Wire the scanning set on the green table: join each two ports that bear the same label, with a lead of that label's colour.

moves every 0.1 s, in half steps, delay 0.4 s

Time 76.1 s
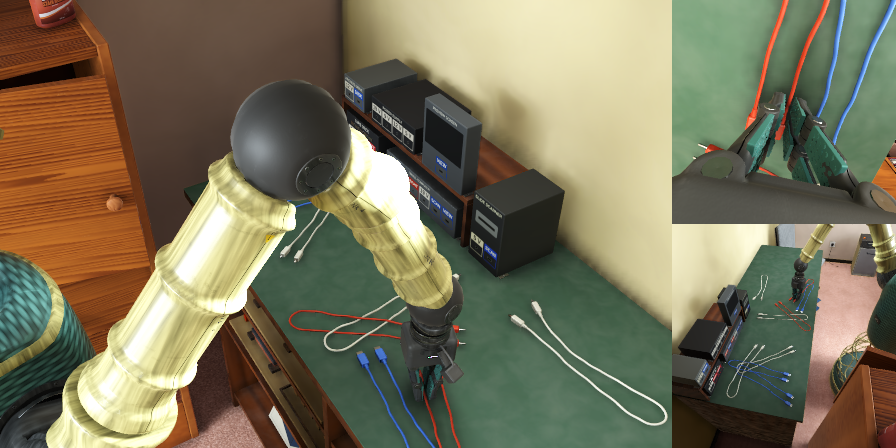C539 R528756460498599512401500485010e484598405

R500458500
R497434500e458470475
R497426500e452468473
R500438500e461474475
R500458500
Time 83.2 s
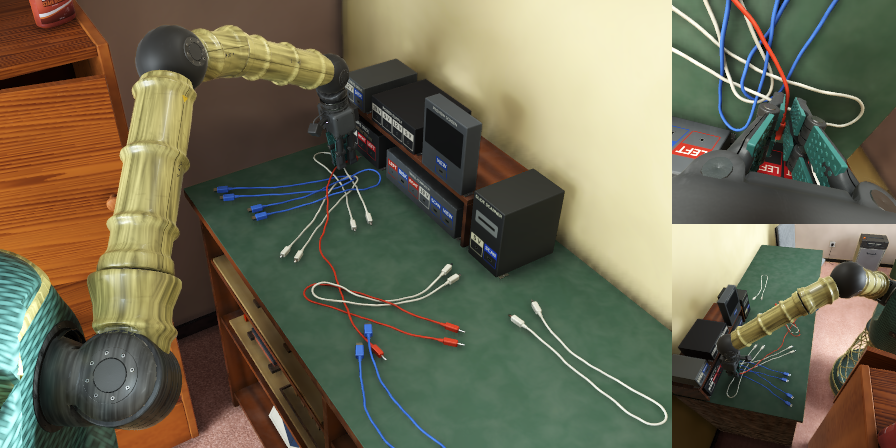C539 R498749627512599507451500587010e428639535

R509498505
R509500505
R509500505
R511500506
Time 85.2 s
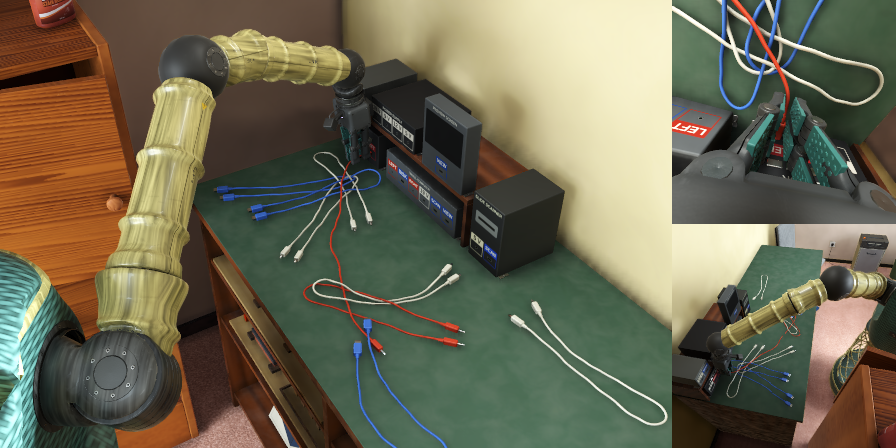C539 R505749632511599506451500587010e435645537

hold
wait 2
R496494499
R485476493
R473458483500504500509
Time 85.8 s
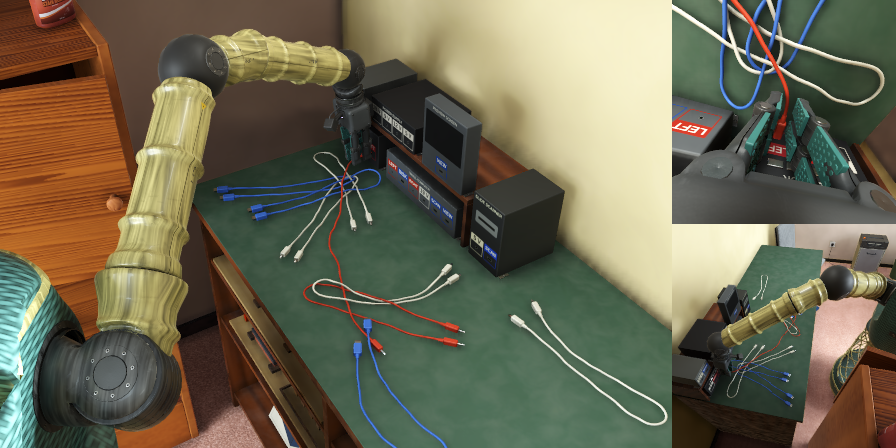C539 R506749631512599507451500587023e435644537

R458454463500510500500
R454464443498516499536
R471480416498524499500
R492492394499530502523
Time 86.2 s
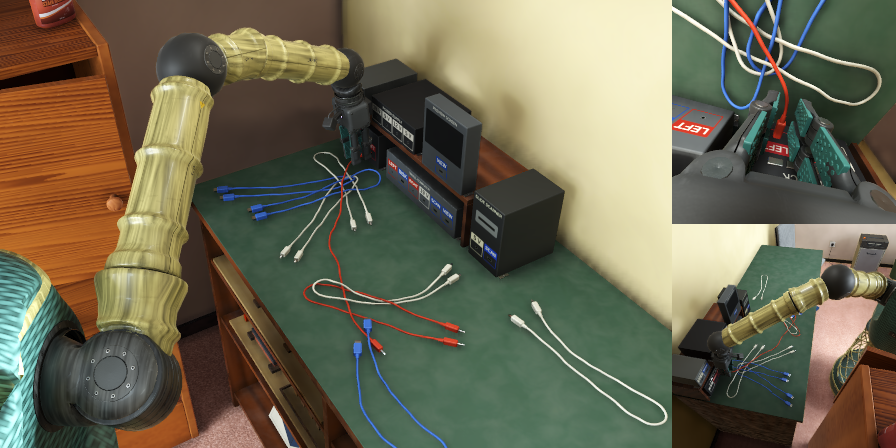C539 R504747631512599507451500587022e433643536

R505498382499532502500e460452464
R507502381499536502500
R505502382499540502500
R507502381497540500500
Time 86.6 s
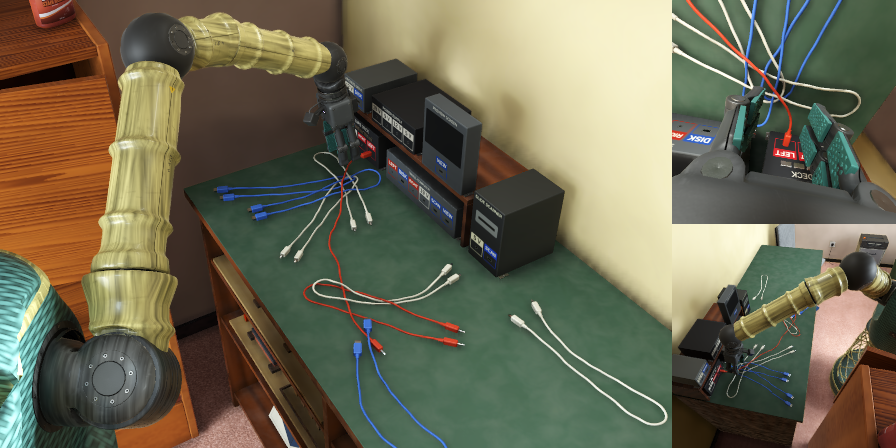C539 R496740619514599506462500592062e422630530

R507502381497542500500
R506502383499544502500e468480479
R508502384499544502500
R508502384497544500500
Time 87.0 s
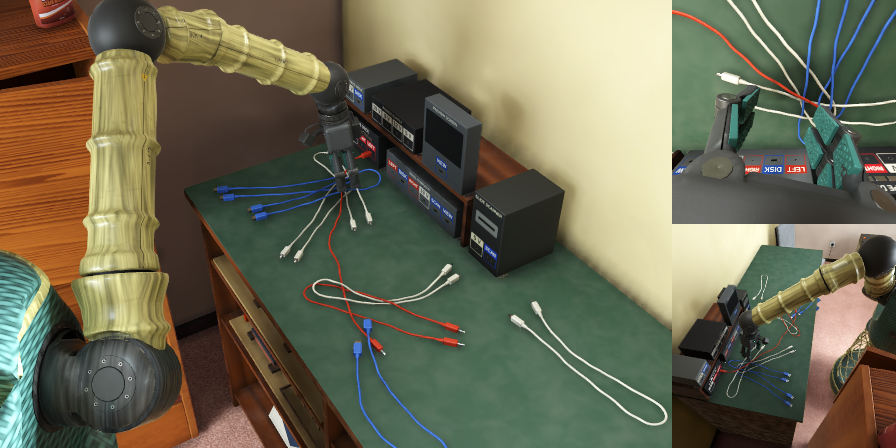C539 R498740593513599503488499599066e414620521

R509502383497544500500
R506502383499544502500
R506500383499544502500
R507502381497544500500e486494491
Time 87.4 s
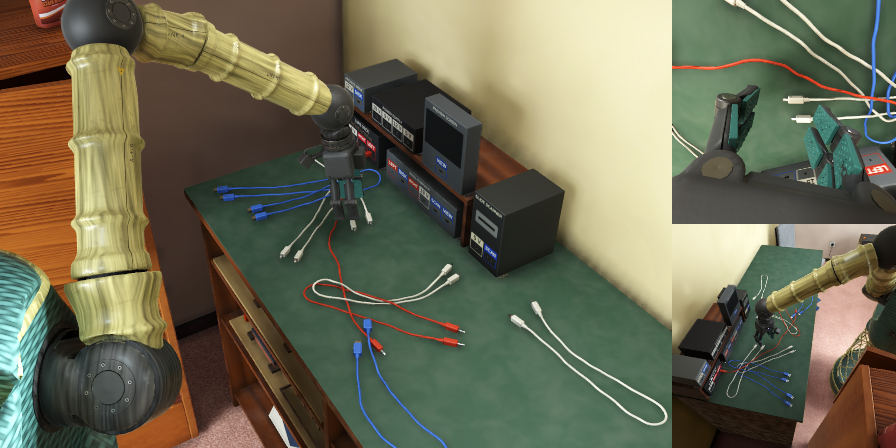C539 R499740567513599499521498598066e408614515

R507502381497542500500e492494494
R506502383499540502500e503490490
R507502381499536502500
R509506383497532500500
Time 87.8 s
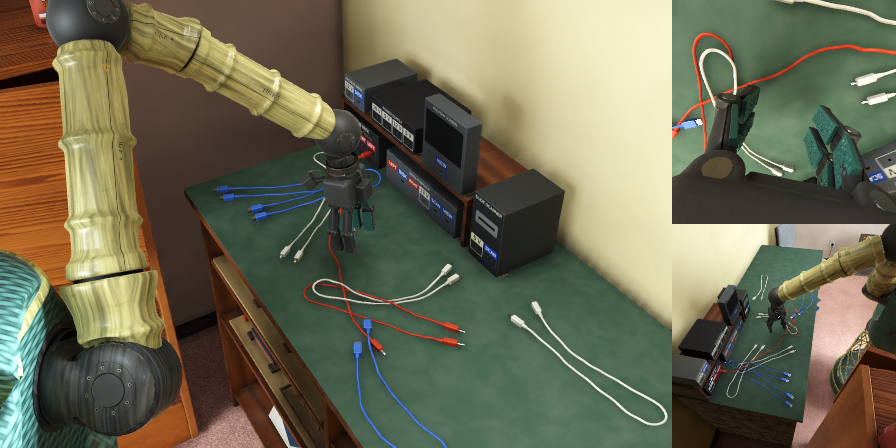C539 R501740541511599495552498586066e405610510

R507514391497528500500
R505520403498524499500
R506520427498516499500
R503514453499508502500
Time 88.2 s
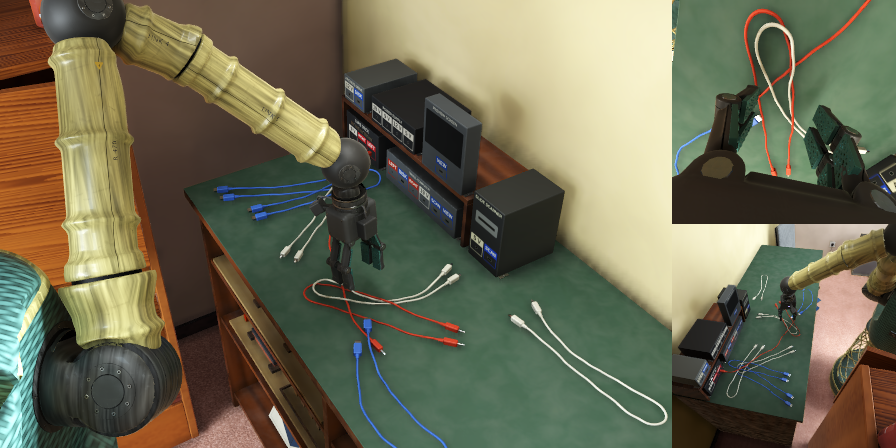C539 R503741515509599492575499566066e406607507

R499508479
R499502494498500499500
R500500500
hold
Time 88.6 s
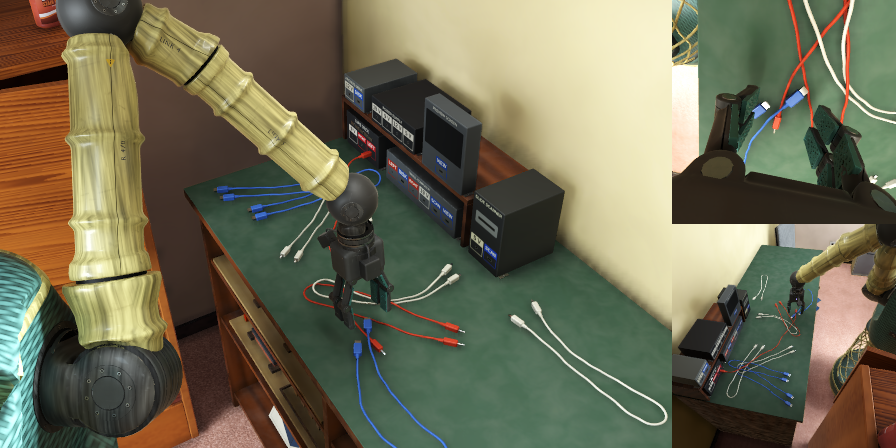C539 R504745493507599491586499551066e415603503

hold
R503500497496500499460
R512502486484500492460
R525508474468500482460
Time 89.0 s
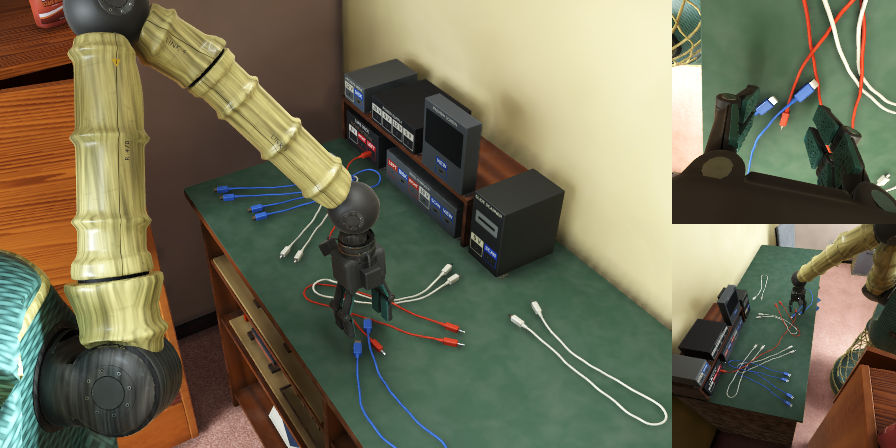C539 R504745491507599490586499551066e415603503

R528512469456500474465e435602597
R528514469451498472500e442606589
R522522477465498479500e464590569
R513528487482500487500e484566547
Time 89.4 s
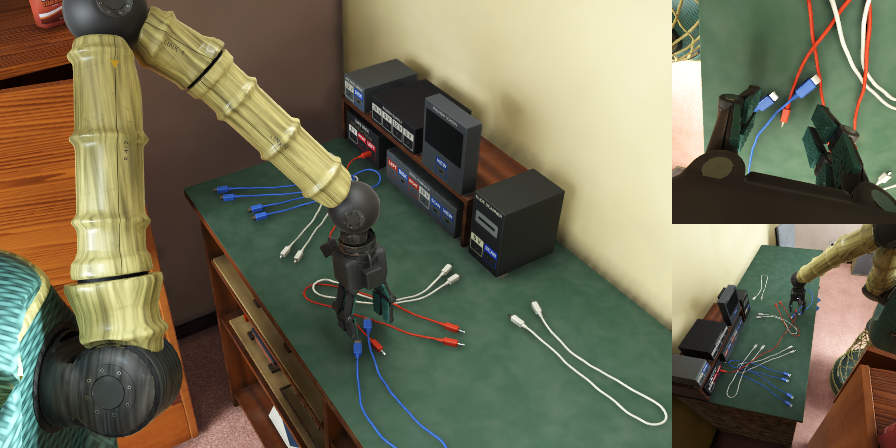C539 R506746489511598482586500551043e409612513

R505524494491500495500
R500516497497500497480
hold
hold
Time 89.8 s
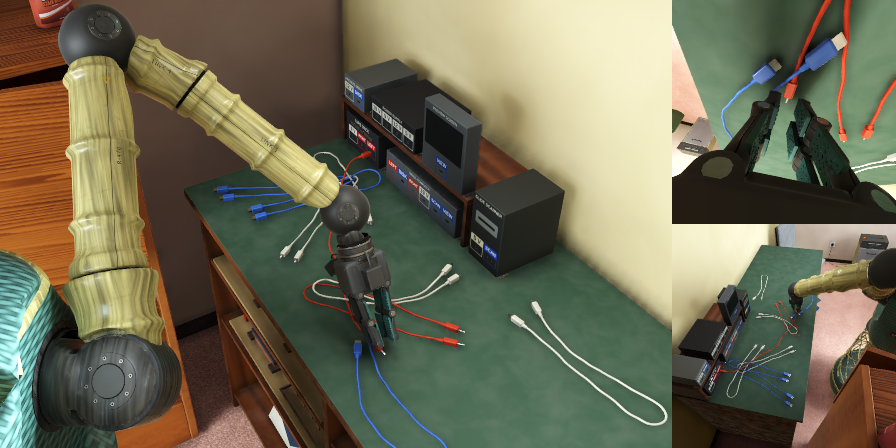C539 R511749484526586457586500552020e402627526

hold
hold
hold
R502480507500496500500
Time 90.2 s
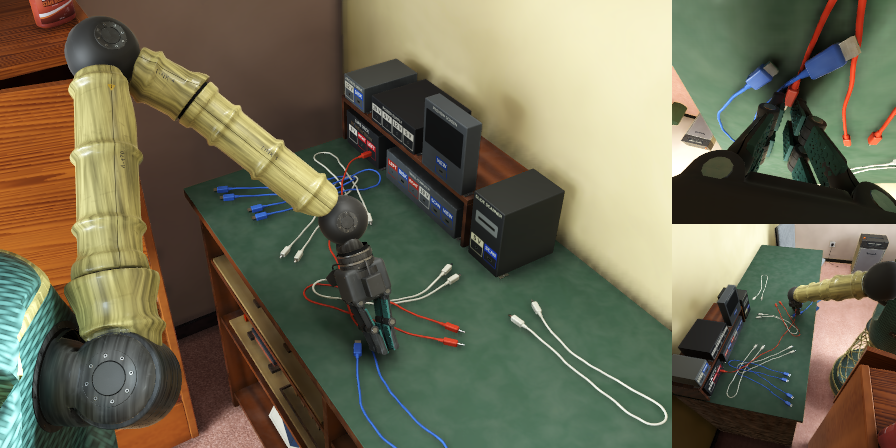C539 R512752483528584453586500552010e401632530

R506462515500490500500
R510464535500482500500e485470474
R517478558500470500500e498458467
R524490577500460500500e506460471
R528496585502452501500e510466475
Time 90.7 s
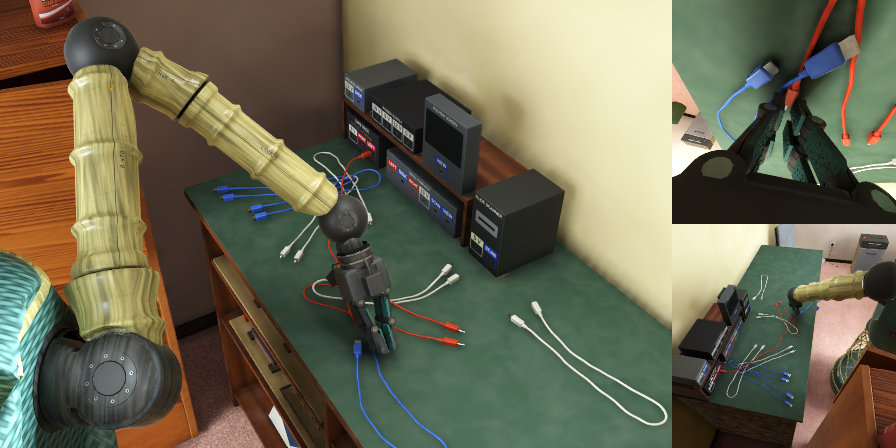C539 R512751484529584453585500553010e400632529

R528498588503448500500e517466473
R527500587503446500500e527462471
R527500590503446500500
R527502587502450501500
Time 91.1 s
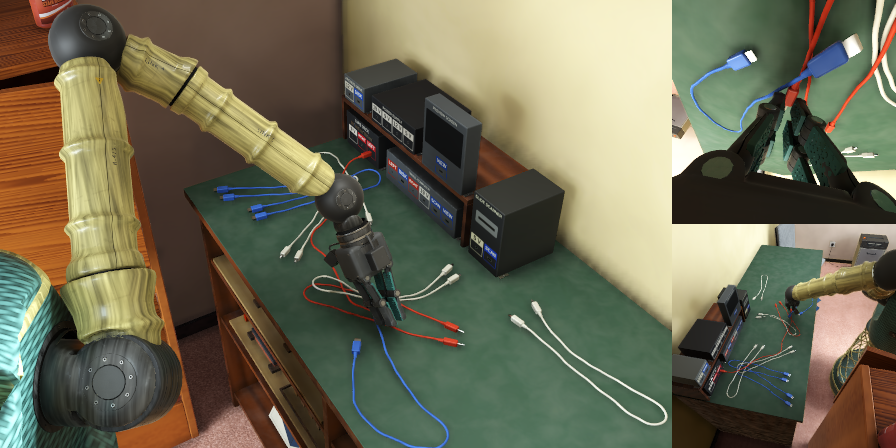C539 R517746498540584462569501573010e399623522

R523512576502458501500
R518524559503466500500
R511532537503478500500
R503532518500490500513
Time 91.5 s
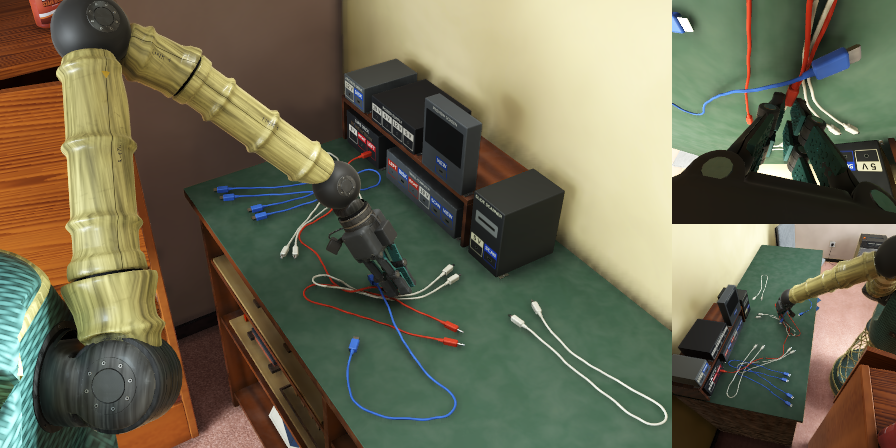C539 R522746515550584478539501592010e404617518

R501520506500496500500
hold
hold
R498496499502500501510
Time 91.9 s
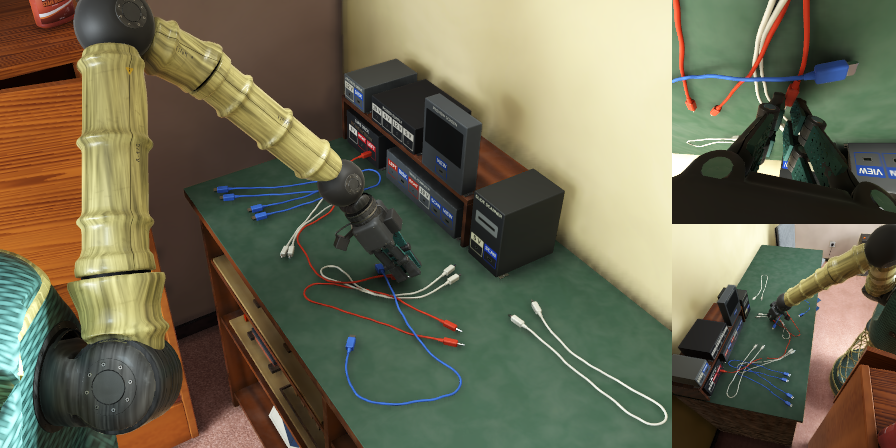C539 R526751528554584492514500599010e414616518

R496480502502500510500
R490464502504500524530
R476464498505500544500
R462476499506500555521
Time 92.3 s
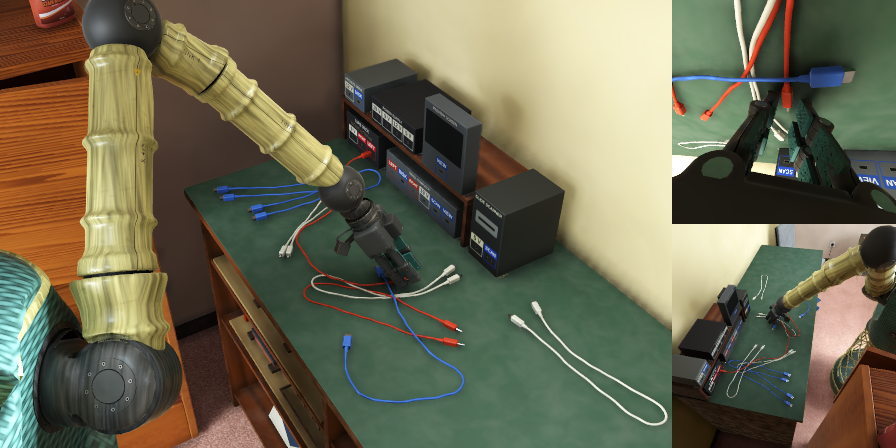C539 R526753529554584493513500599024e415616518

R462484502507500548500
R466490503505500535500
R477494502503500518500
hold
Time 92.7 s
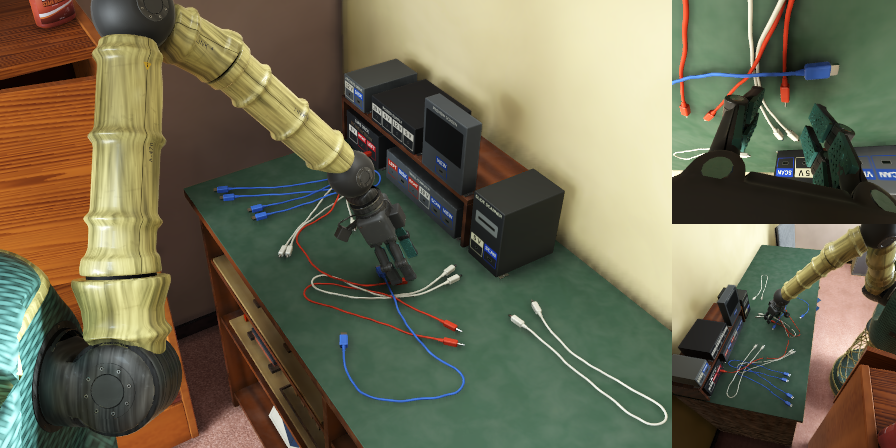C539 R524747529538592495513500599064e427604504

hold
hold
hold
R498498499
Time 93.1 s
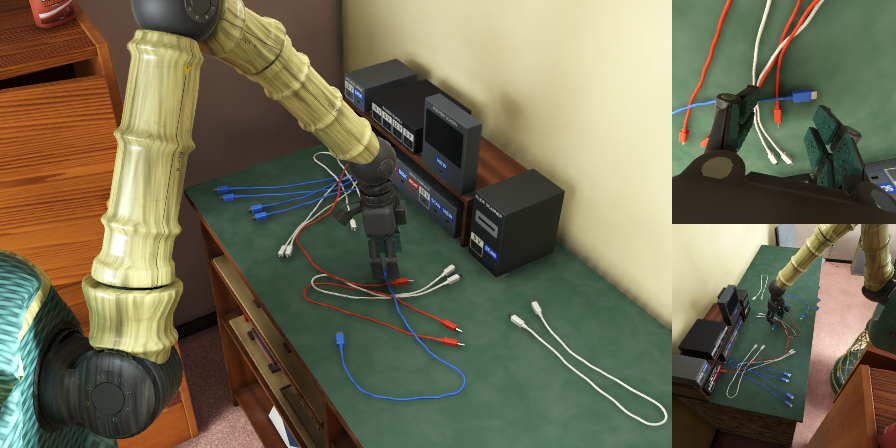C539 R517745529513599499513500599066e443596489

hold
hold
hold
hold
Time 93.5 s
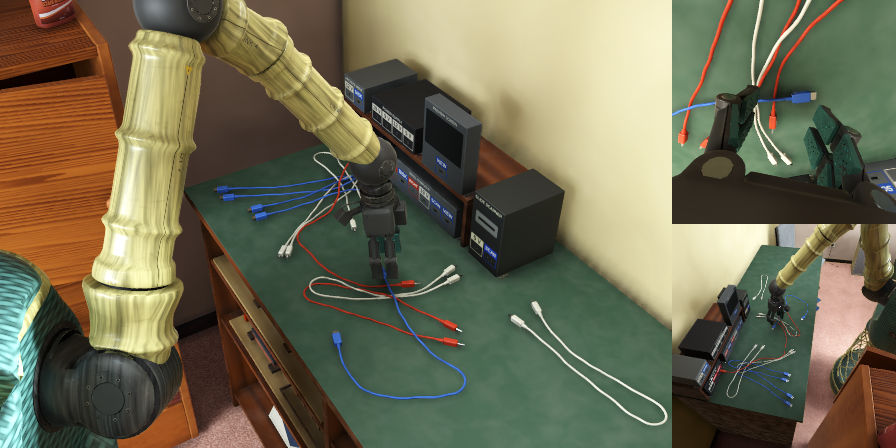C539 R517745529512599499513500599066e444596489

hold
hold
hold
hold
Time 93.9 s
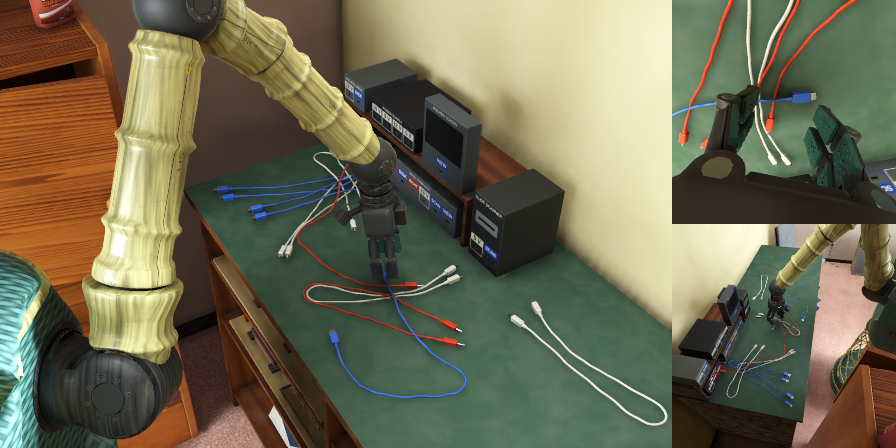C539 R517745529512599499513500599066e443596488

hold
hold
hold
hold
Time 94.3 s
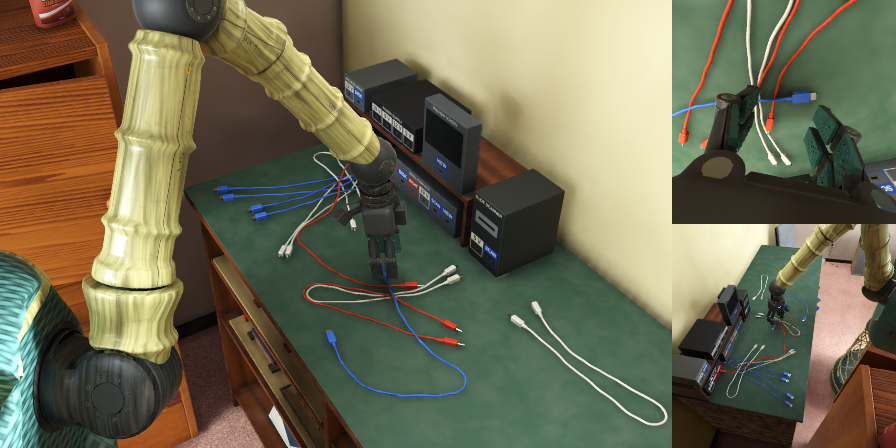C539 R517745529512599499513500599066e443596489

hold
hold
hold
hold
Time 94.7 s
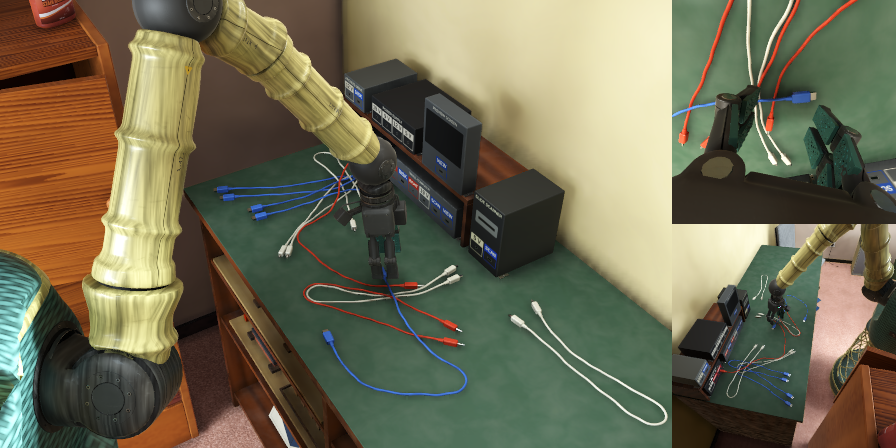C539 R517745529512599499513500599066e443596489

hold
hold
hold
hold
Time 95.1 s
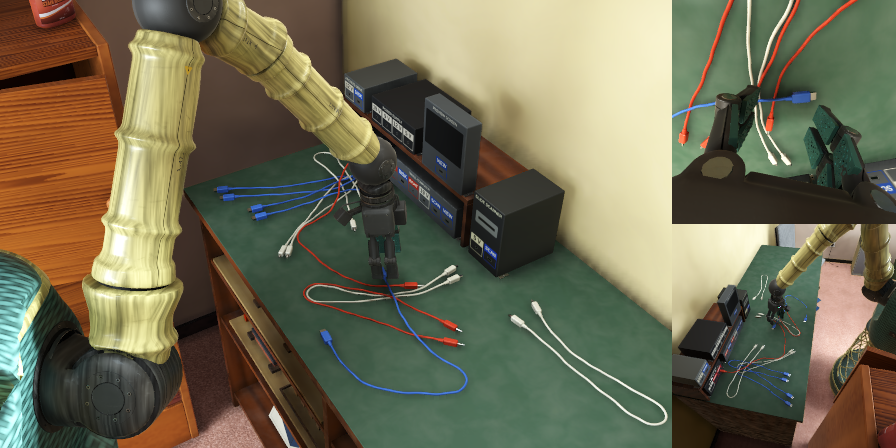C539 R517745529512599499513500599066e443596489

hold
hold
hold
R517508496499492502460
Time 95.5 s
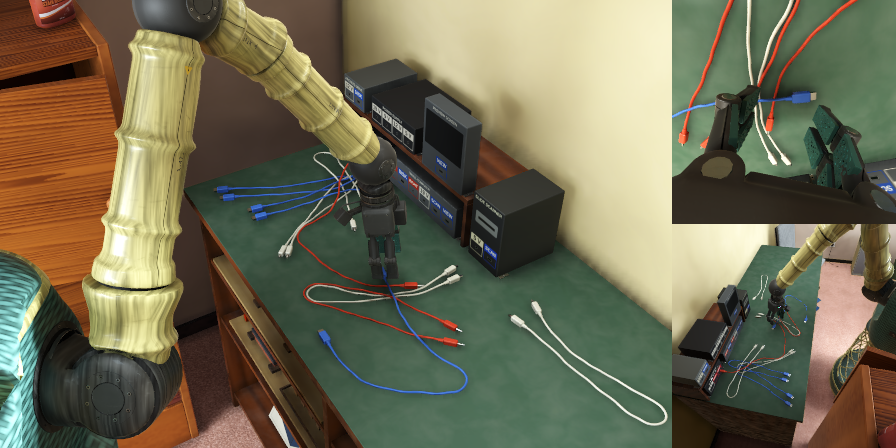C539 R517745529512599499513500599066e443596489

R532518490499482502460
R540526486500478500460
R537526487501478498472
R525526492501484498500
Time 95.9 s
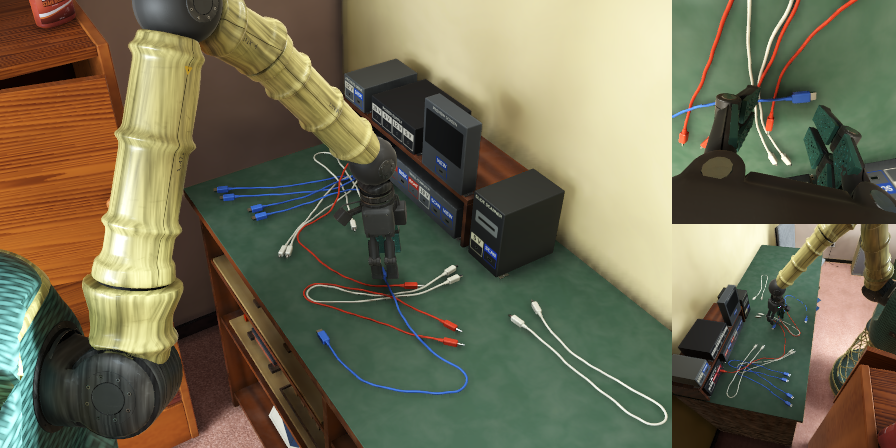C539 R517745529512599499513500599066e443596489

R512530495500490500500
R504526498
R500516500
R492516501
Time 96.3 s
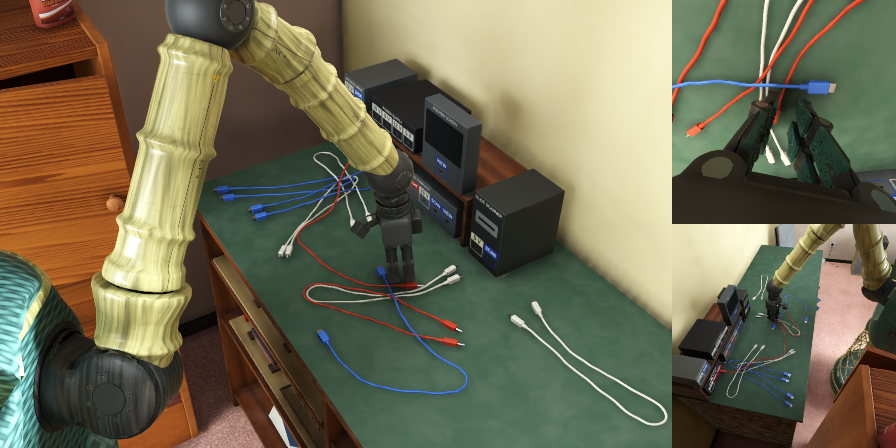C539 R525750527512599500498500600018e455598486

R482516500
R473518501
R470522499500502503482
R483516499
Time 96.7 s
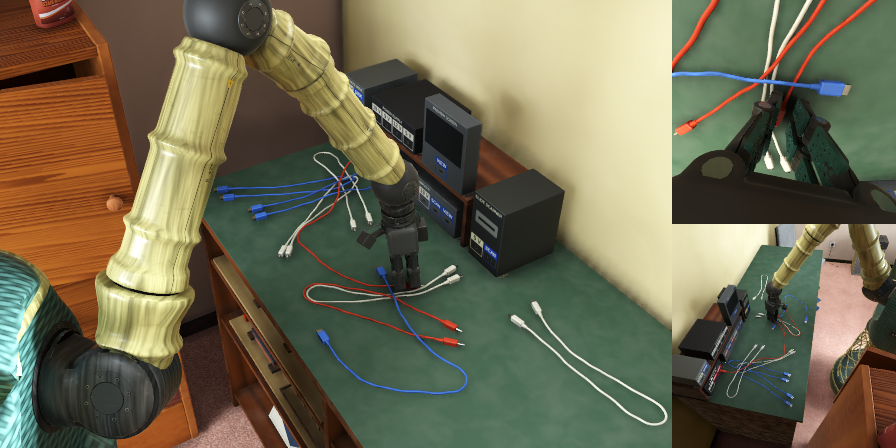C539 R527754526512599500493500600018e460600487

R491508498502500501500
hold
hold
hold
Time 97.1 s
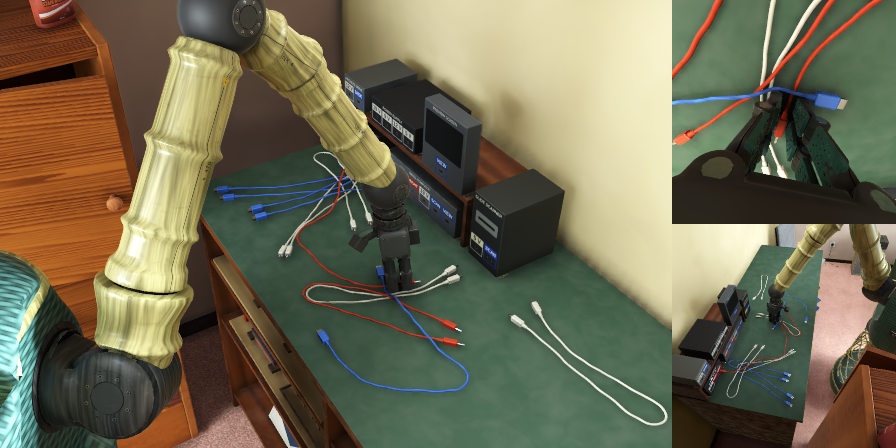C539 R523755526513599500493501600017e458600488

hold
hold
hold
hold
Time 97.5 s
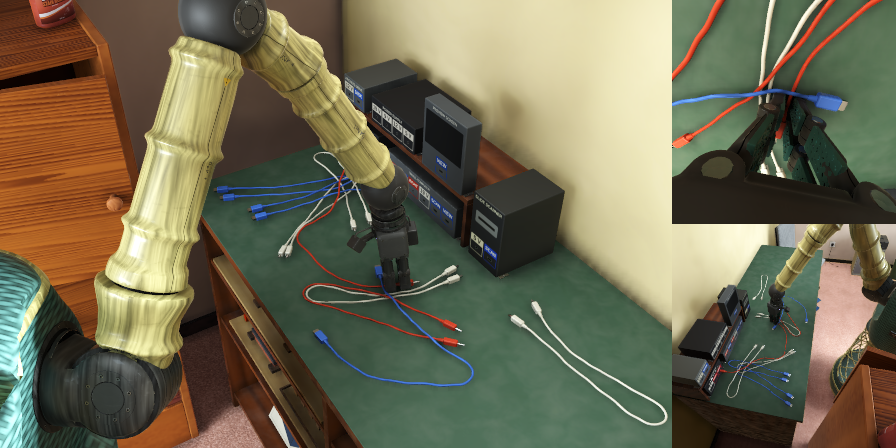C539 R522756526512599501493500600010e458599487

hold
R495484506
R493458515500498500500
R490424528500494500500
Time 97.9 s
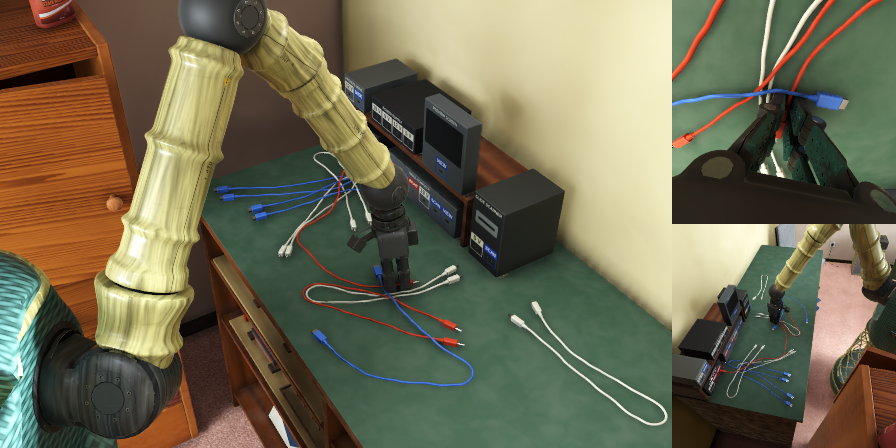C539 R522756526512599501493500600010e458599487

R485406543500492500500
R479416566500488500500
R475438586498486499500e464494506
R473462602498484499500e475506524
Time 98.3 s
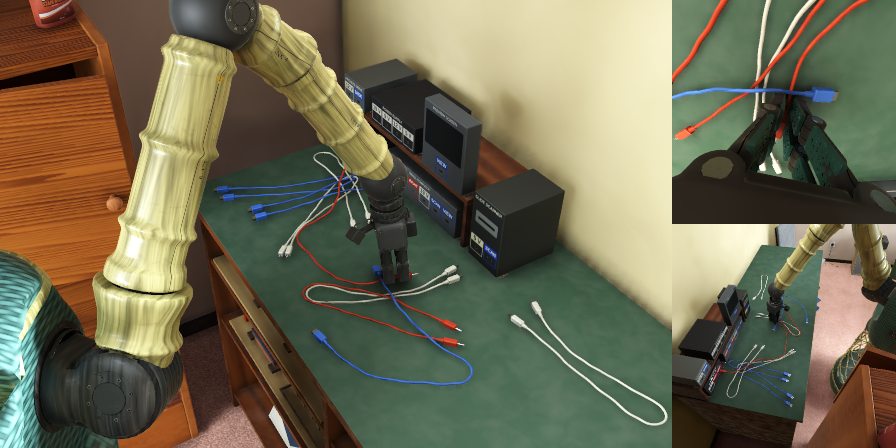C539 R521747529512599501491500600010e452596484

R469480607501484498500e485516537
R467496608503484500500e491524545
R469506609503482500500
R469514609502482501500
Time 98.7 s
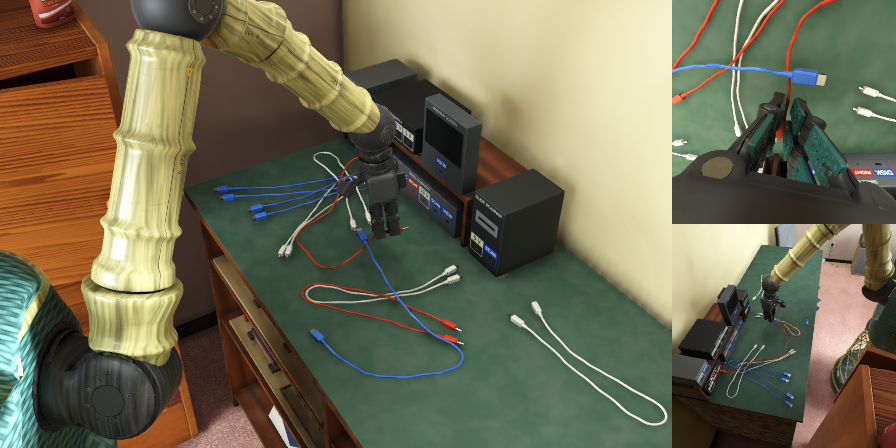C539 R516733544513599501482501598010e444593484

R467520608503482500500
R469526607503484500500
R473528605503484500500
R487534601501486498500
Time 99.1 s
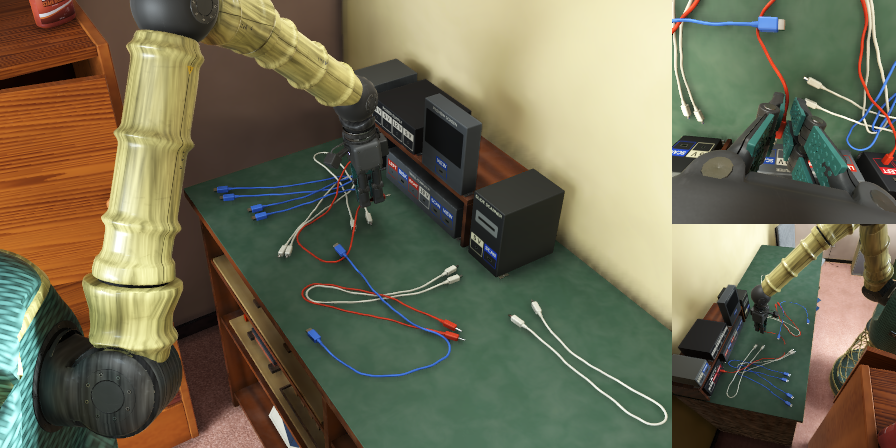C539 R509733569513599503470501595010e441598494

R503540591501488498500
R528544570503490500500
R547544547503492500500
R547532528
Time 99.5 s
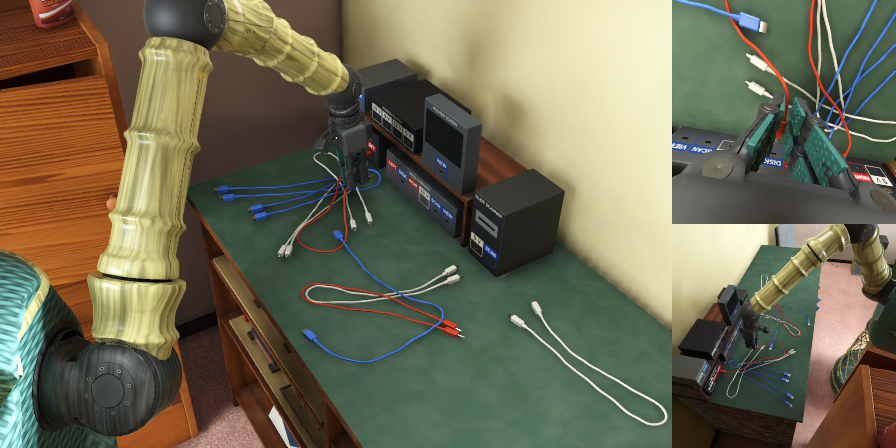C539 R503738592512599505458501591010e441608507

R536520517
R518506507
R507500501
hold
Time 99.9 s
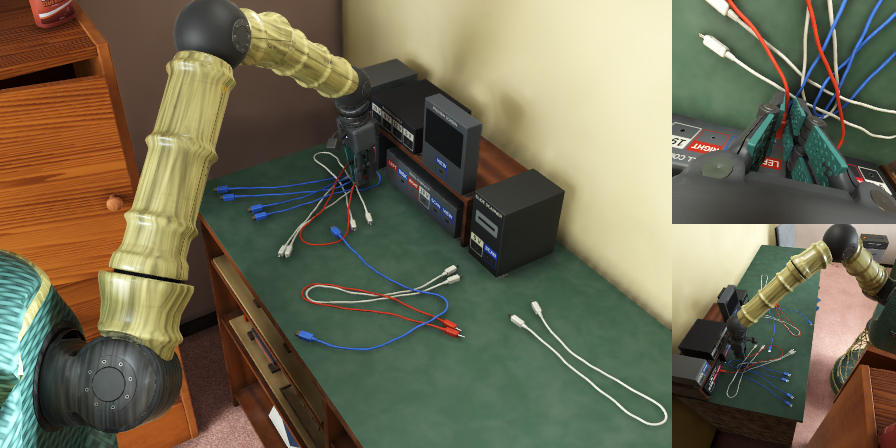C539 R509748606512599506452501587010e448621518

hold
R498500499
hold
hold
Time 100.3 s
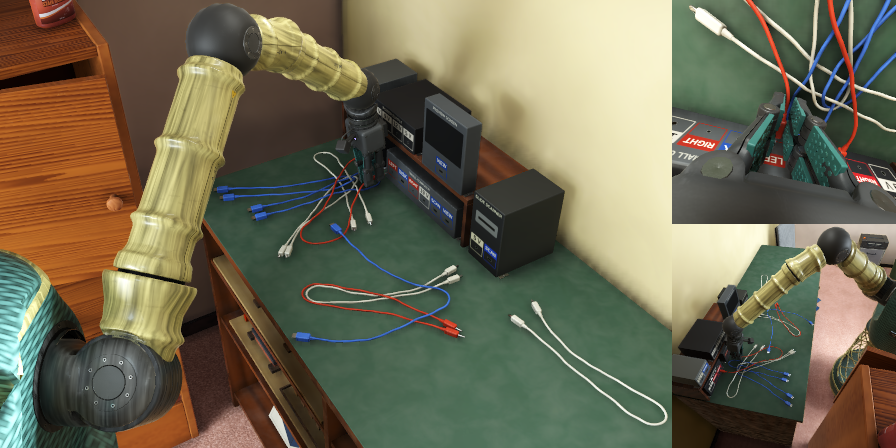C539 R513749608512599507452500587010e452625520

hold
R502500501
R505500504
R507500504
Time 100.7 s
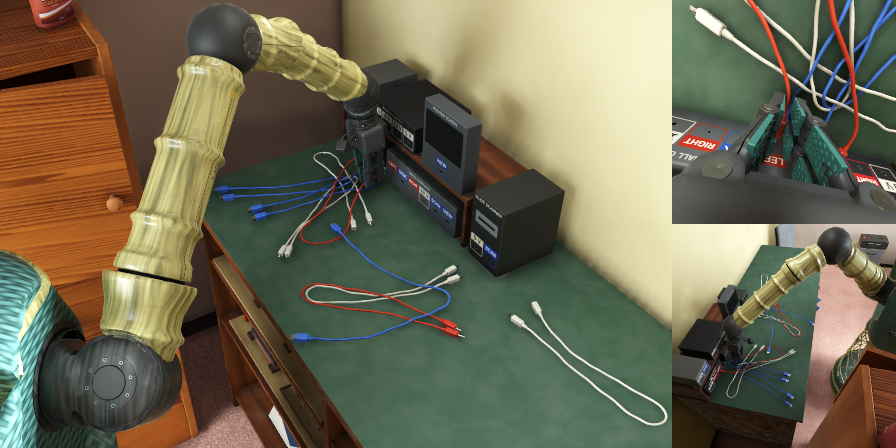C539 R513749608512599507452500588010e452625520

R507500504
R507498504
R508498506
R508500506
R509500505
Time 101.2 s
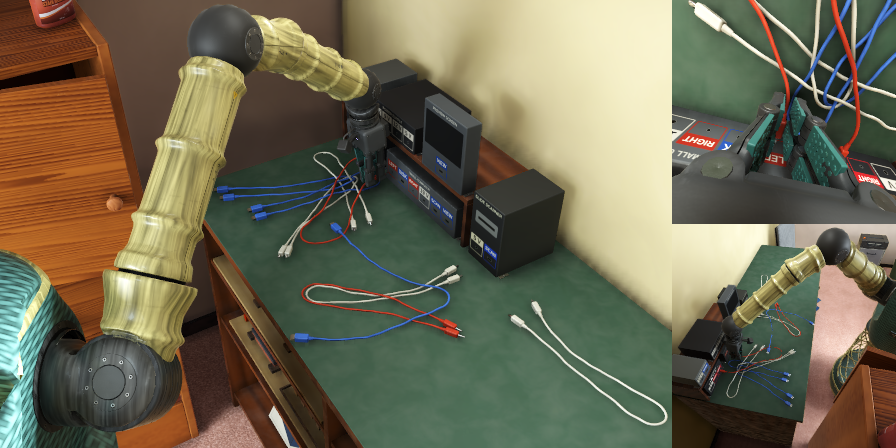C539 R514750609512599506452500588010e453626520

R512500507
R500502500500500500500
R500502500501500498500
hold
